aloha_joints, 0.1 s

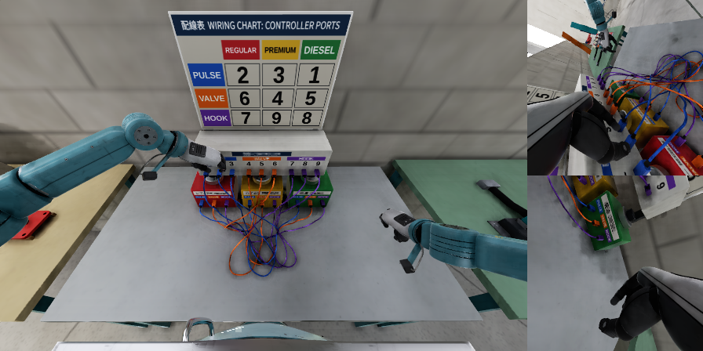R joints 74 83 -111 126 8 -51 58, 381 -409 137, 12 -40 -91, 96 28 0, 16, tips 15 25 124, 15 69 125, 6 43 74. L joints 69 48 -65 102 84 -56 -50, 518 155 276, 42 1 -91, -3 100 0, 13, tips 15 -27 124, 15 -66 125, 6 -43 74. Torso joints 406. Base. Head 0 46. Camera 119 0 663, 69 0 -72, 0 -100 0
[1.198, 0.844, -1.139, 1.788, 1.459, -0.980, -0.865, 0.13, 0.015, -0.027, 0.124, 0.015, -0.066, 0.125, 0.006, -0.043, 0.074, 1.285, 1.456, -1.943, 2.196, 0.147, -0.886, 1.006, 0.17, 0.015, 0.025, 0.124, 0.015, 0.069, 0.125, 0.006, 0.043, 0.074, 0.406, 0.000, 0.000, 0.000, 0.000, 0.803]

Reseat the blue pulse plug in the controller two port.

[1.168, 0.785, -1.148, 1.670, 1.473, -0.947, -0.976, 0.14, 0.015, -0.027, 0.124, 0.015, -0.066, 0.125, 0.006, -0.043, 0.074, 1.285, 1.457, -1.944, 2.196, 0.146, -0.885, 1.007, 0.17, 0.016, 0.025, 0.124, 0.016, 0.069, 0.125, 0.006, 0.043, 0.074, 0.406, 0.000, 0.000, 0.000, 0.000, 0.802]
